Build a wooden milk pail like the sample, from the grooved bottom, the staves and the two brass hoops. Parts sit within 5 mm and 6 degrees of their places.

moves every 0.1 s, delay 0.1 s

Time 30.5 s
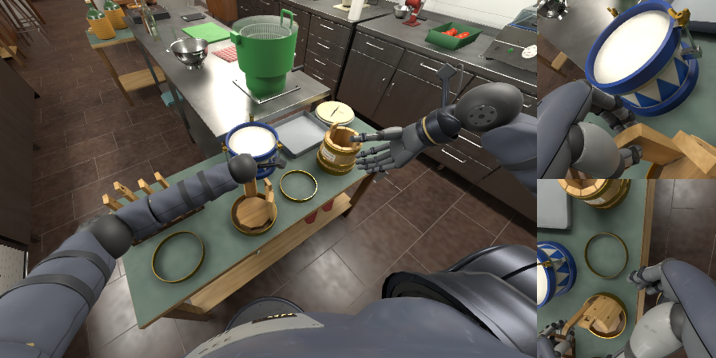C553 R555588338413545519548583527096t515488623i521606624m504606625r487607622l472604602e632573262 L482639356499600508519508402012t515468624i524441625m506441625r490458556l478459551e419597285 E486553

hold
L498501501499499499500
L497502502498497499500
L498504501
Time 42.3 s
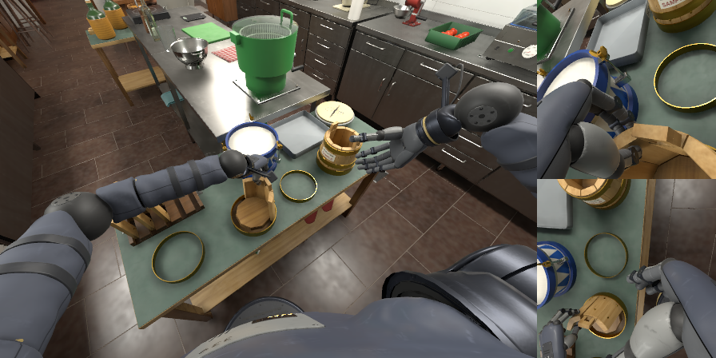C553 R555588338413545519548583527096t515488623i521606624m504606625r487607622l472604602e631573262 L493643355504600503460504409012t515468624i523441625m506441625r490457556l478458551e412585289 E486553

L500505499
L500505500501500499500
L500506500
L499505500
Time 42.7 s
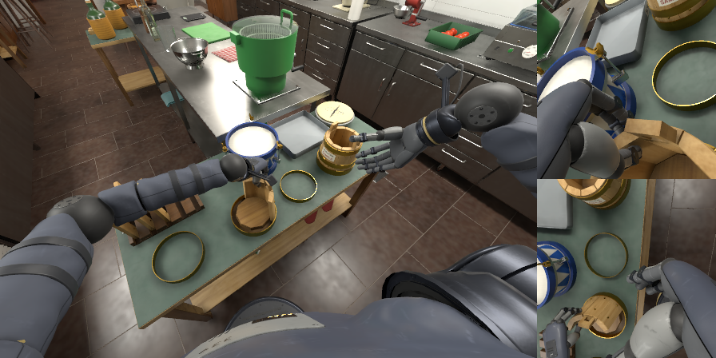C553 R555588338413545519548583527096t515488623i521606624m504606625r487607622l472604602e631573262 L493646355505600504460506409012t515468624i523441625m506441625r490457556l478458551e412587288 E486553

hold
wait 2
L500501500t501488496i499506498m500505498
L500499499500500500500t500499500i500501500m500501500
Lt500501500i500499500m500499500
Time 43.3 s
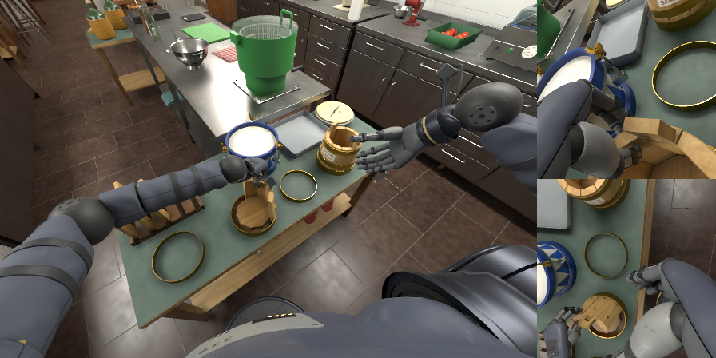C553 R555588338413545519548583527096t515488623i521606624m504606625r487607622l472604602e631573262 L493646355505600504460506409013t514468624i523441625m506440625r490457556l478458551e412587289 E486553

L500498500t500502500i500497500m500497500
L500492500t500503500i500496500m500496500
L500484500t500505500i500492500m500493500r500501502l500501501e497489504
L498474500i500494500r500502504l500501504
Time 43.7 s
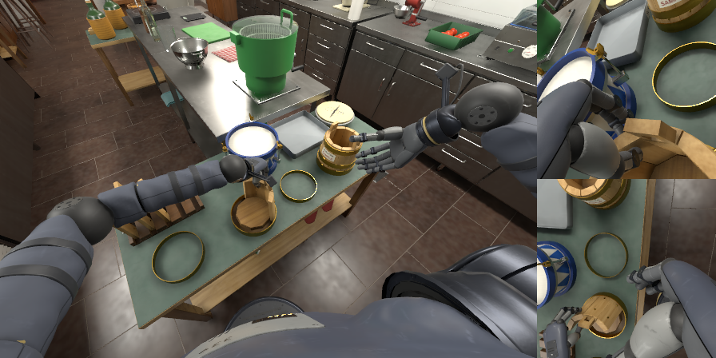C553 R555587338413545519548583527096t515488623i521606624m504606625r487607622l472604602e631573262 L493643355505600504460506409020t514472624i523437626m506437625r490457556l478458551e412585289 E486553

L495469499500501500500t501502500r500503505l500501503
L485476496501503501500r500501506l501501505
L472487493502505503500
L456496490503507504500r500500504l500500503e463488482
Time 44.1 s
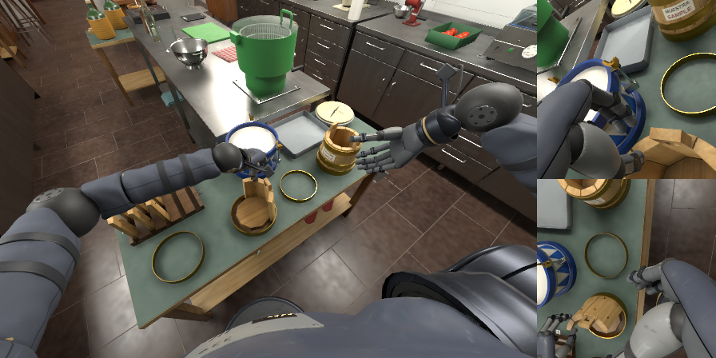C553 R555588338413544519548583527096t515488623i521606624m504606625r487607622l472604602e631573262 L488633354504600506457507410028t515475624i523432626m506432625r490460562l478460556e404579288 E486553

L445501488504509504500l500500502e456487474
L439504487504509504500r500500502e454487468
L438504486504510505500l501500501e457486465
L439503486504510505500r500500501l501500501e461483464
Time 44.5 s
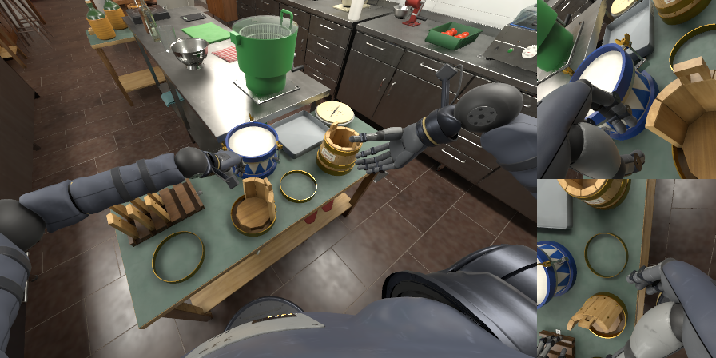C553 R555588338413545519548583527096t515488623i521606624m504606625r487607622l472604602e632573262 L465633349499599512445509417028t515475624i523432626m506432625r490460565l478460558e385573275 E486553

L440503486504510505500
L440503486503510505500
L439503486503510505500l500501501
L438503487504509505500
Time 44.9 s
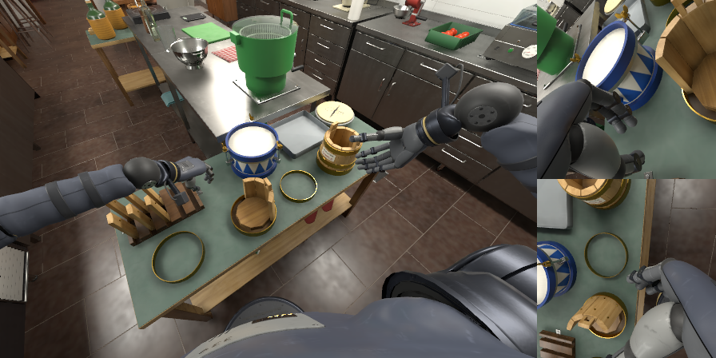C553 R555588338413544519548583527096t515488623i521606624m504606625r487607622l472604602e631573262 L438635343493598518433509427028t515475624i523432626m506432625r490460566l479460559e372565259 E486553

L438504486504509505500
L439503486504510505500
L442503487504510505500
L452504490503508504500
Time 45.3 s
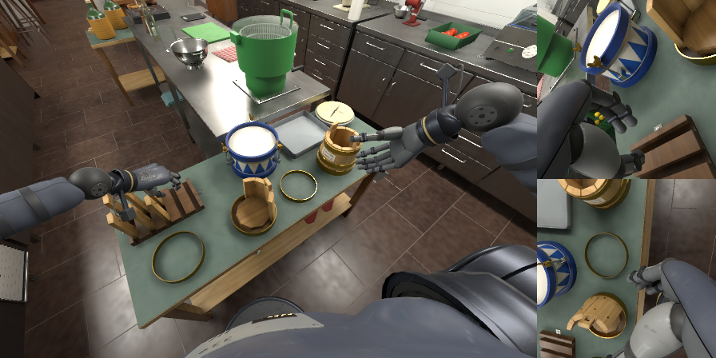C553 R555587338413544519548583527096t515488623i521606624m504606625r487607622l472604602e631573262 L412636338490596525423508437028t515475624i523432626m506432625r490460566l479461560e365561244 E486553

L464507492502507503500
L480515495501504502500
L492522498501502501500e502508503
L499522500
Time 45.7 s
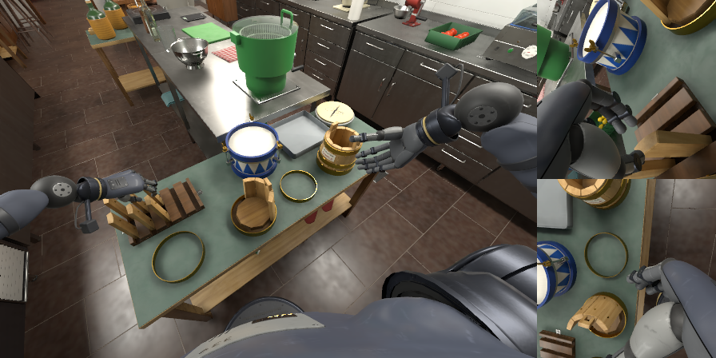C553 R555587338413545519548583527096t515488623i521606624m504606625r487607622l472604602e632573262 L398641335488595529418507443028t515475624i523432626m506432625r490460566l479461560e365564240 E486553

L500517501
L501509500
hold
hold
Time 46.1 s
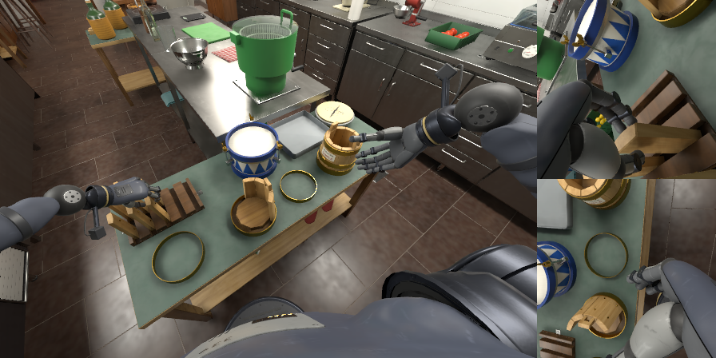C553 R555588338413545519548583527096t515488623i521606624m504606625r487607622l472604602e631573262 L398647335488595529418507444028t515475624i523432626m506432625r490460566l479461560e365566241 E486553

L500500500
hold
Lt500496500i500505500m500504500
Lt500495500i500506500m500505500
Li500506500m500505500
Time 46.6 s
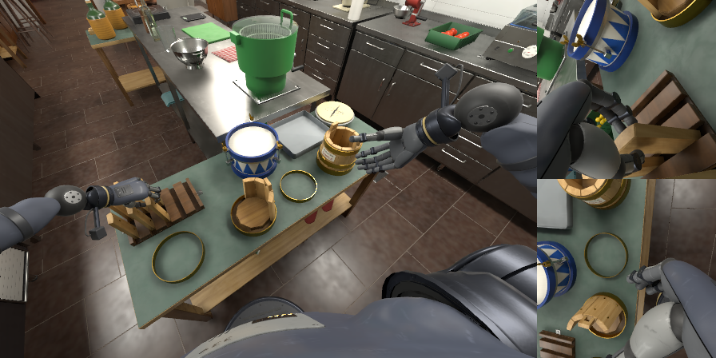C553 R555588338413545519548583527096t515488623i521606624m504606625r487607622l472604602e631573262 L398647335488595529418507444021t515472624i523436626m506435625r490460566l479461560e365566241 E486553

Lt500496500i500506500m500505500
Lt500496500i500506500m500505500
Lt500499500i500502500m500505500
Lt500501500m500506500
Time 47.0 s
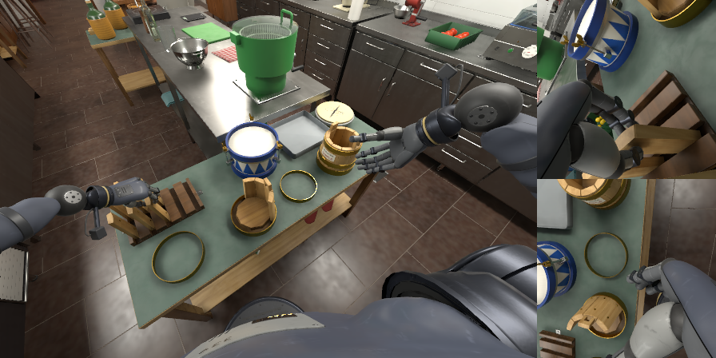C553 R555588338413545519548583527096t515488623i521606624m504606625r487607622l472604602e631573262 L398647335488595529418507444015t515470625i524440626m506440626r490460566l479461560e365566241 E486553

Lt501491497i499506498m500503498r500500499l500500499
Lt502481494i499510496m500506496r500500497l501500497
Lt502474491i498513496m500508495
L500498500r500500497l501499497
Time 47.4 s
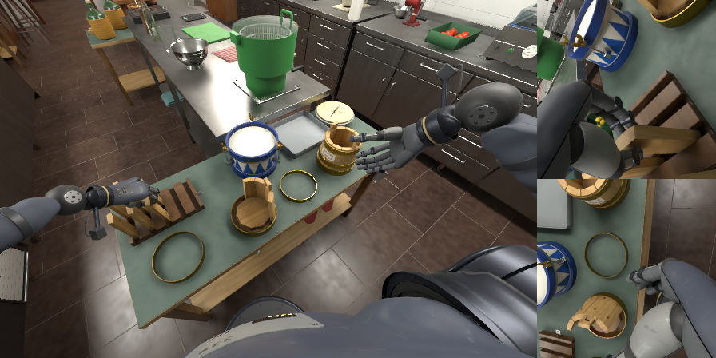C553 R555588338413545519548583527096t515488623i521606624m504606625r487607622l472604602e631573262 L398647335488595529418507444012t515469624i524442626m506441625r490460564l479461557e365566241 E486553

L500492500i498512496r500500497l501499497
L500484500t502477492i498513495
L504474500500501500500m499509496r500500497l500500498
L511469499500504500500i497512495r500500497l500500498
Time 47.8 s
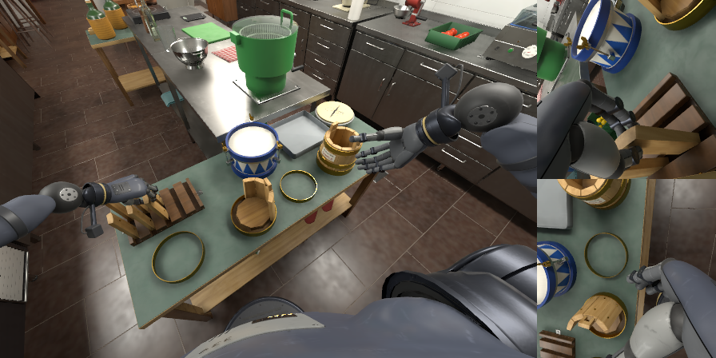C553 R555588338413545519548583527096t515488623i521606624m504606625r487607622l472604602e632573262 L399640335489595529417507444012t514469624i525442626m507441625r490460561l479460554e365564240 E486553

L526477497500510500500
L541489496500516500500t504477491r500499497l500499498e503498513
L553497496499521500500e506501522
L559498496499524500500
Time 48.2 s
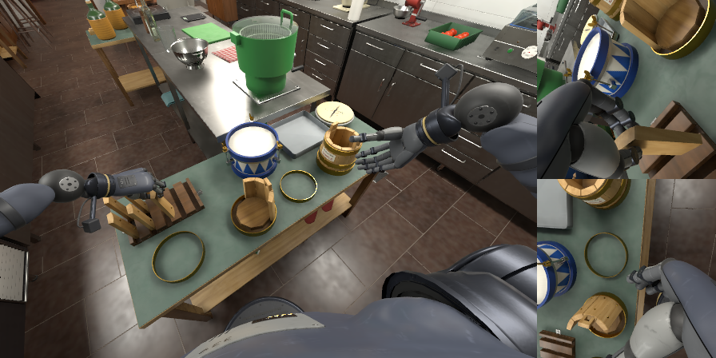C553 R555588338413545519548583527096t515488623i521606624m504606625r487607622l472604602e632573262 L415634334495595531407507463012t515468624i524442626m507441625r490459557l479460552e366562244 E486553

L562500494500524500500
L563499494500524500500t504478492m499510495r499499499l500499499
L562499494500524500500e518506537
L562499495500525500500
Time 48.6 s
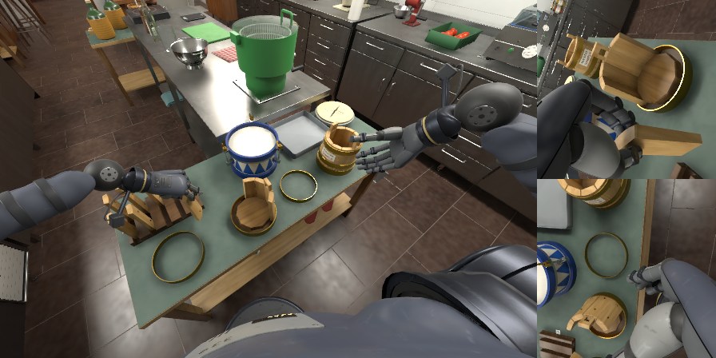C553 R555588338413545519548583527096t515488623i521606624m504606625r487607622l472604602e632573262 L442634331506595531400506499012t515468624i524442626m506441625r490458556l478459551e372566258 E486553

L562499496500525499500r500498499
L562499496499524499500e531511540
L561500495499524500500e535506541
L561499495500524500500e540507540
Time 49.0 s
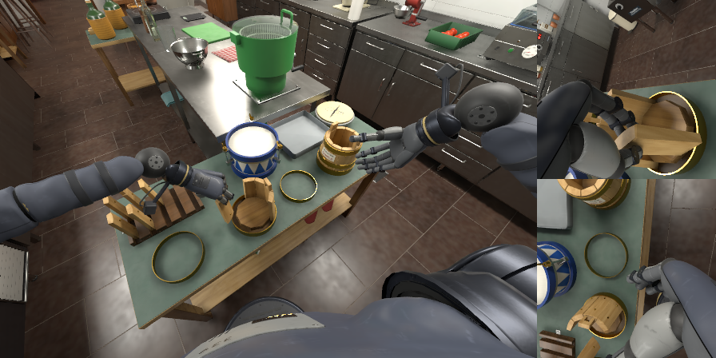C553 R555588338413545519549583527096t515488623i521606624m504606625r487607622l472604602e632573262 L469634329517595526407507535012t515468624i524441626m506441625r490457556l478458551e385569276 E486553

L560499495500523500500e544509537
L556500496500522500500e546508533
L545504496500518499500e540507525
L531508497500512499500e531508516
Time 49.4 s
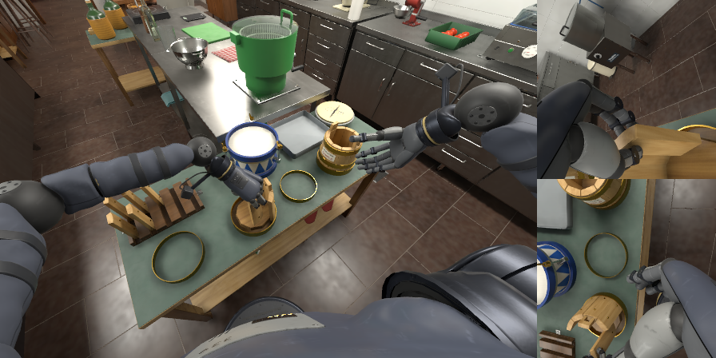C553 R555588338413545519548583527096t515488623i521606624m504606625r487607622l472604602e631573262 L493634327524595519423507563012t515468624i524441626m506441625r490457556l478458551e403573290 E486553

L515513498500506500500
L504514499
L499510499
L499504500
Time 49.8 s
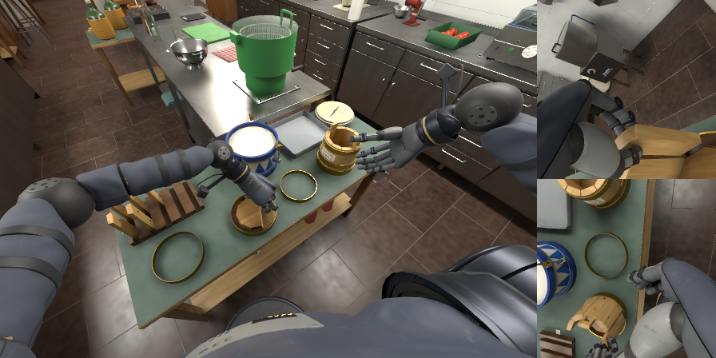C553 R555588338413545519548583527096t515488623i521606624m504606625r487607622l472604602e632573262 L497639327525595518426507567012t515468624i524441626m506441625r490457556l478458551e409576291 E486553

hold
hold
hold
L501500502500499501500
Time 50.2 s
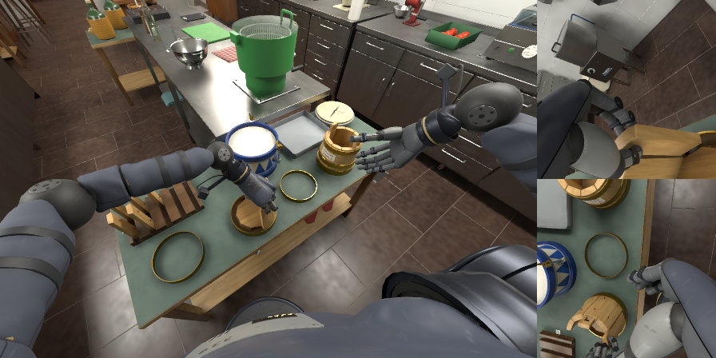C553 R555588338413545519548583527096t515488623i521606624m504606625r487607622l472604602e631573262 L497640327525595518426507567012t515468624i524441626m506441625r490457556l478458551e409576291 E486553

L503501503499499502500
L503502503499499502500
L502504501
L500505500
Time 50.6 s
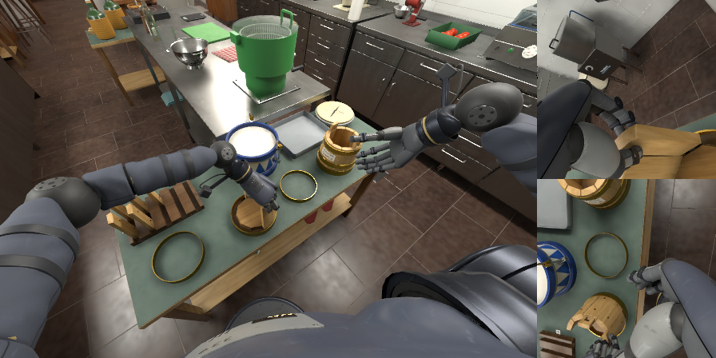C553 R555588338413545519548583527096t515488623i521606624m504606625r487607622l472604602e631573262 L498641328523596517425506566012t515468624i524441626m506441625r490457556l478458551e411576292 E486553

L499506499
L499506500
L499506500499500499500
L500505500i497514495m500509496
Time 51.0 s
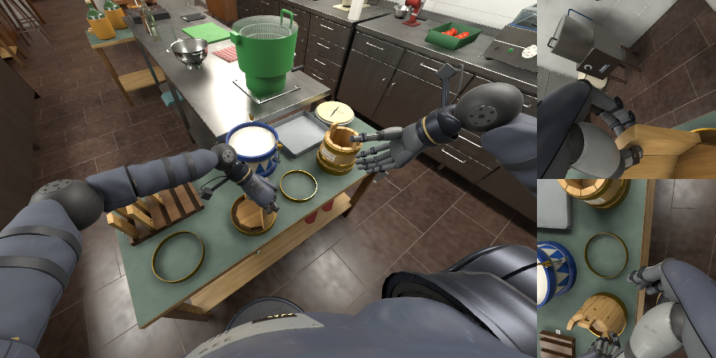C553 R555588338413545519548583527096t515488623i521606624m504606625r487607622l472604602e631573262 L498643328524596517425507566012t515468624i524441626m506441625r490457556l478458551e411578292 E486553

L500505500
L499505500
L499506500
L499505500500500499500
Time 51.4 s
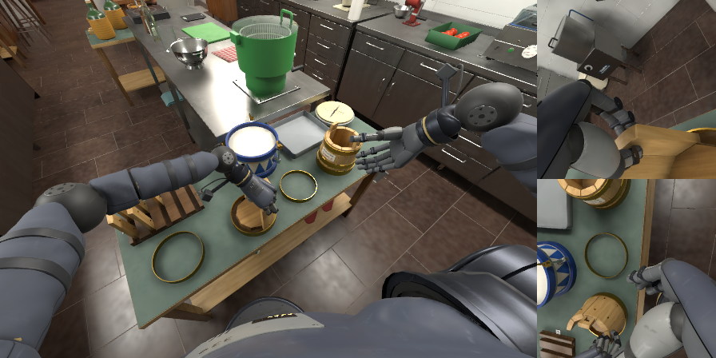C553 R555588338413545519548583527096t515488623i521606624m504606625r487607622l472604602e631573262 L498646328524596516425507566012t515468624i523441626m507441625r490457556l478458551e412580291 E486553

hold
L500500500
hold
L500500500
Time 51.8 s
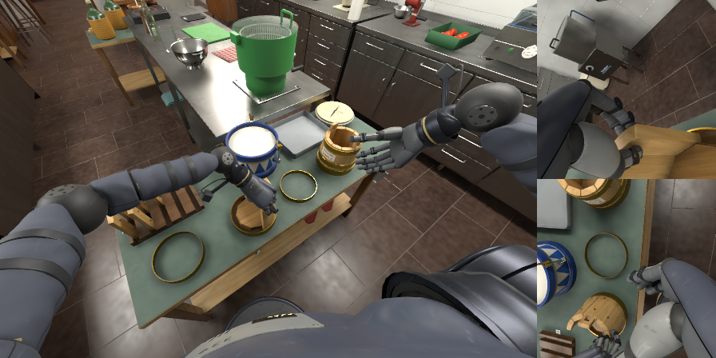C553 R555588338413545519548583527096t515488623i521606624m504606625r487607622l472604602e631573262 L498646328525596516425508566012t515468624i523441626m507441625r490457556l478458551e412580291 E486553

hold
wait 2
Lt503482494i499511496m499507497
Lt501493498i500504499m500503499
Lt500501500i500499500m500499500
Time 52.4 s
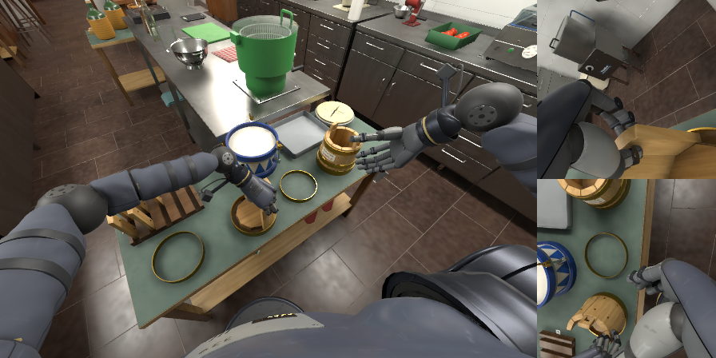C553 R555588338413545519548583527096t515488623i521606624m504606625r487607622l472604602e631573262 L498646328525596516425508566013t515469624i524441626m507441625r490457556l478458551e412580291 E486553

Lt500502500i499498500m500498500
Lt500503500i499497500m500497500
Lt500503500i499496500m500496500
Lt500506500i500492500m500493500r500501502l500501501
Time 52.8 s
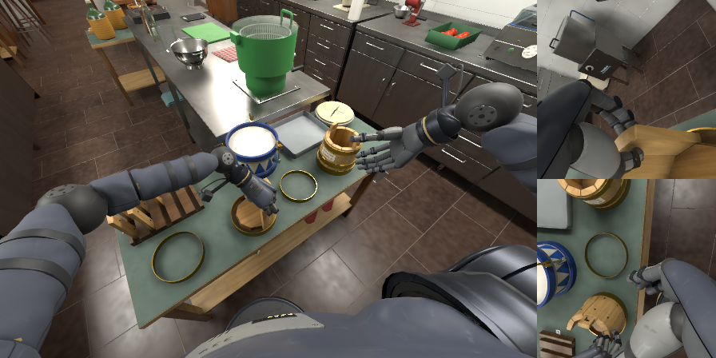C553 R555588338413545519548583527096t515488623i521606624m504606625r487607622l472604602e631573262 L498646328525596516425508566019t515472624i523438626m507438625r490457556l478458551e412580291 E486553

Lt500503500i500493499r500502506l501502505
Lt500501500i501496499r500502504l500501504
Lr500501507l500501503
Lr500501505l500500502
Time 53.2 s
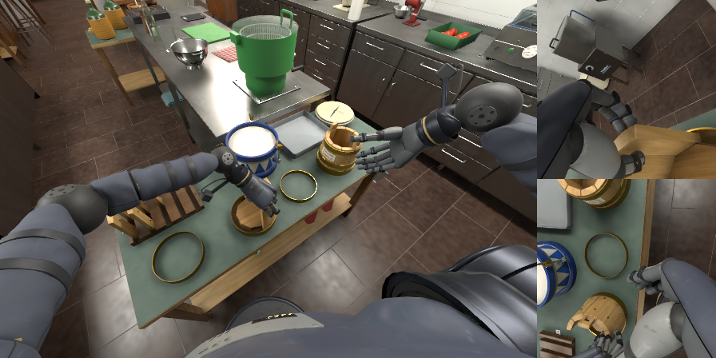C553 R555588338413545519548583527096t515488623i521606624m504606625r487607622l472604602e631573262 L498646328525596516425508566028t515475624i524432625m507432625r490459561l478460555e412580291 E486553

Lr500501505
L500499500r500500502l500500502
L500493500r500500501
L500486500l500500502
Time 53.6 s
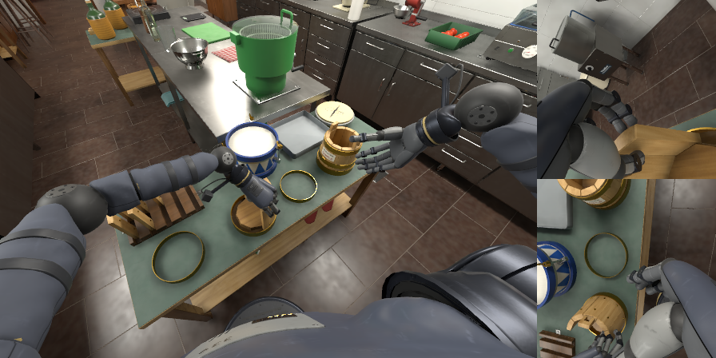C553 R555588338413545519548583527096t515488623i521606624m504606625r487607622l472604602e631573262 L498645328525596516425508566028t515475624i524432625m507432625r490460566l478460557e411580291 E486553

L497481500
L493479500499498500500
L481485500498494501500l501500501
L467495499497489501500e470492486
